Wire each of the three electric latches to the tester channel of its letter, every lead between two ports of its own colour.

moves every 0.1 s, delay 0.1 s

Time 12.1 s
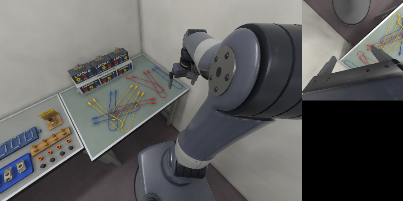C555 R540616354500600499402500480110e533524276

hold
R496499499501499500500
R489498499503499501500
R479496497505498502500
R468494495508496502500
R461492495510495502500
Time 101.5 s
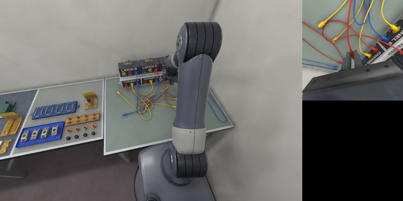C555 R537657404509597523406501535011e531544326

R487484534501461501500
R487488533500464501500
R489493530500470500500
R491503528501479500500
R494510523501490500500
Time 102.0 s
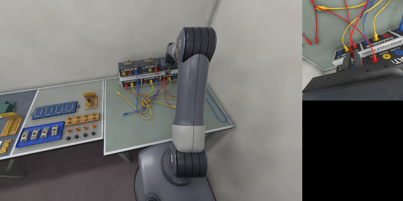C555 R531655421495597524402500482011e532551334

R496511516500496500500
R498508509
R499504504
hold
hold
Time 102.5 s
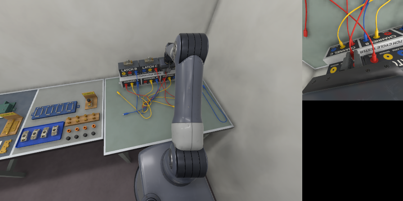C555 R530658425495597524402500480011e532556339

hold
hold
R500499503501500500500
R499499507
R498499510
R498498511501500500500
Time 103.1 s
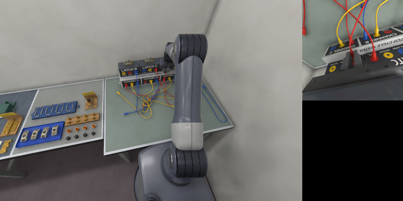C555 R529658428495597525402500480011e532558340

R498498510
R498499509
R499499509
R498499510
R498499511
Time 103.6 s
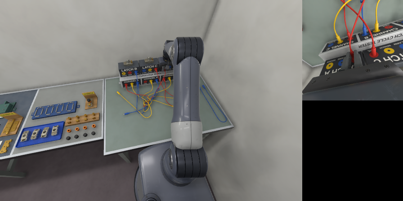C555 R528658433495597524402500480011e531562344

R498499511
hold
R499499509
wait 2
R500500504
R500500501503500500513
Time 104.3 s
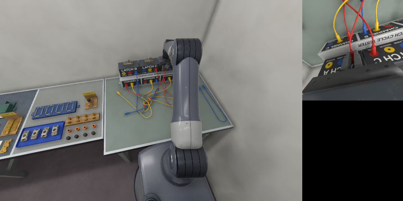C555 R528658433495597524402500480011e531562344

R501500500
hold
hold
R500497497
R501493493500501500500
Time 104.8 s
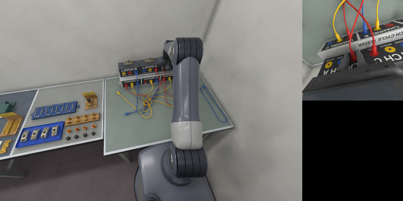C555 R529658433495597525402501480024e531561343

R503489486500503500500
R507487476500510500500
R510488467500518500500
R512494463500528500500
R512502461500536500500
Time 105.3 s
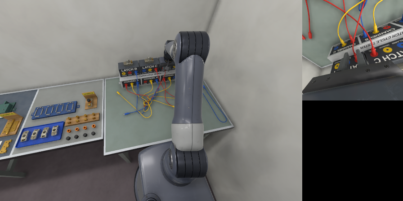C555 R532653419503597526400501508024e531550333

R512506461500539500500
R513507460499541500500
R514509459499542500500
R513512459500541500500
R512518458500541500500
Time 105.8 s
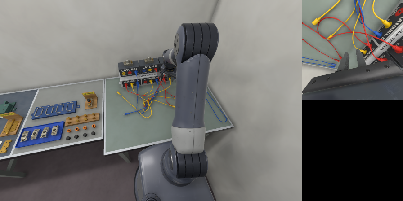C555 R539658397520597517433501574024e529543325

R512524459500541500500
R512528458500541500500
R511529459500540500500
R510528461500539500500
R509526463500536500500
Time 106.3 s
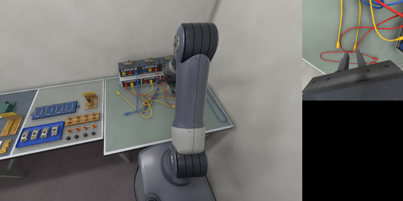C555 R544671377526596500496501600024e530546328

R506519472500528500500
R504512483500517500500
R502506491500508500500
R501501497500503500500
hold
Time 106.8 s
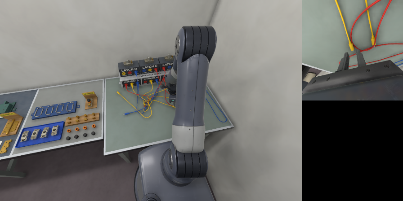C555 R546679366525596491533501595024e531548331

hold
hold
R499507499501500504494
R498514499502501507500
R499518499502501506500
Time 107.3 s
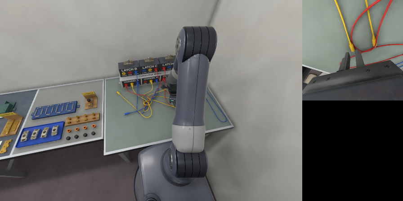C555 R546682366520598492534501594018e533549332

R500518499502500504500
R500513499501500502500
R500506499
hold
hold
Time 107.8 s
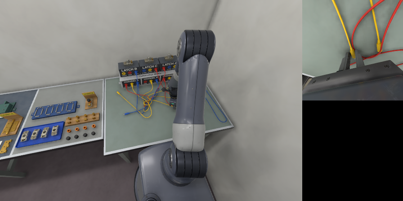C555 R546688366516598493534501594018e534552335

R500500499500500500482
hold
hold
hold
hold
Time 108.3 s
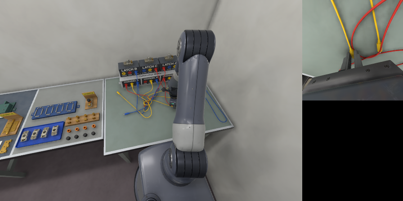C555 R546688366516598493534501594011e534552335

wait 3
R499500496500500499510
R499500493500500498506
R498501491499500498500
R498502491499500498500
R499503493
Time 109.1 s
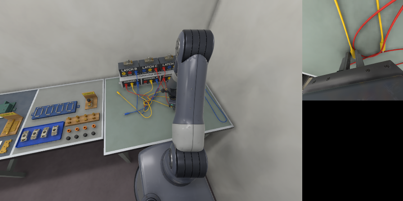C555 R545688362520598493534500594017e532552335

R500504495
R500504497499500500482
hold
hold
hold
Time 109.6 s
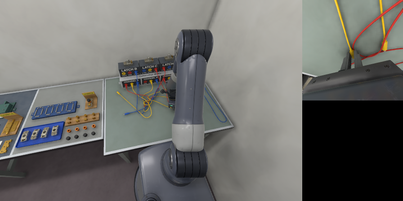C555 R545688362520598493534500594011e532552335

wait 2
R500498497
R499490497498499501500
R497480503499495501500
R493473510500488500500
R486473519500478500500
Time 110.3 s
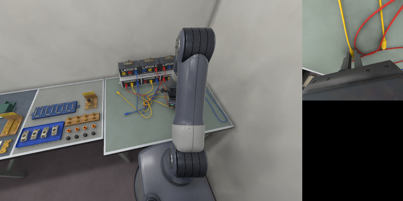C555 R543682363519598493528502596011e531547330

R481477526500469500500
R477480530500464500500
R476481532500462500500
R475482533500461500500
R475482532500461501500
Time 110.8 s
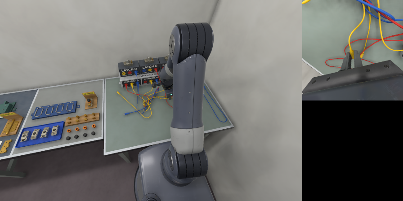C555 R531669381520598507460502591011e525544326

R474481532500461501500
R474481531500461500500
R474482531500461500500
R474482531500461501500
R474482531500461501500
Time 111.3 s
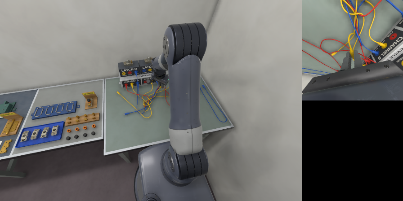C555 R517659399510598517409502540011e522545326

R474482530500461500500
R476486529501465500500
R480492528501471501500
R485502526500481501500
R491510522500490500500
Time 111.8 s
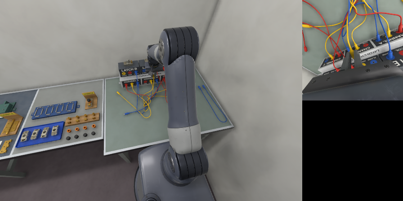C555 R505654415498598519401501484011e519551333

R495512515
R498508509
R500503504
R501500501
hold
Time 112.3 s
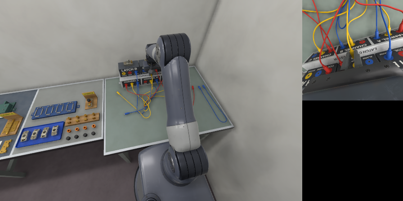C555 R503658420497598520402501480011e518556337

hold
hold
R500498503500500501500
R499497507
R498497511
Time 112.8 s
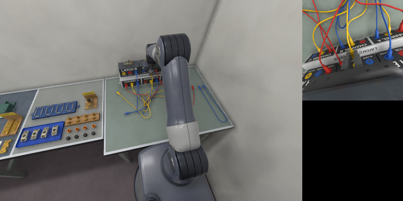C555 R503658421497598520402501480011e518557338

R498497513
R498498512
R499499510
R499499509
R498499511
